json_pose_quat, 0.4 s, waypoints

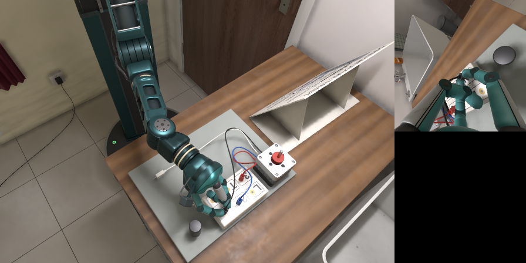R 675 48 946, 66 28 -70, -64 -27 -72, 21, tips 0 29 103, 12 7 150, -11 7 149. Base. Camera 820 -107 1607, -48 24 -84, 41 91 2
{"arm": {"position": [0.675, 0.048, 0.946], "rotation": [0.325, -0.766, 0.511, -0.215], "gripper": 0.021, "thumb": [0.000, 0.029, 0.103], "index": [0.012, 0.007, 0.150], "middle": [-0.011, 0.007, 0.149]}, "base": [0.000, 0.000, 0.000]}

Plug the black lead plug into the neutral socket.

{"arm": {"position": [0.675, 0.048, 0.936], "gripper": 0.005, "index": [-0.001, -0.001, 0.142], "middle": [0.002, -0.001, 0.142]}}
